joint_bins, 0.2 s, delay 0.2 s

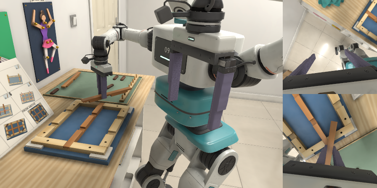R joints 87 82 -88 136 -92 89 43, 303 -317 74, 0 0 -100, 19 -98 0, 23. L joints 6 127 23 118 136 -94 36, 300 322 313, 0 0 -100, 0 -100 0, 128. Torso joints 317. Base. Camera 602 649 537, -43 -80 -41, -89 46 3

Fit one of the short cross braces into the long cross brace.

127 96 129 109 129 129 170 0 128 128 128 128 128 128 128 255 128 128 128 128
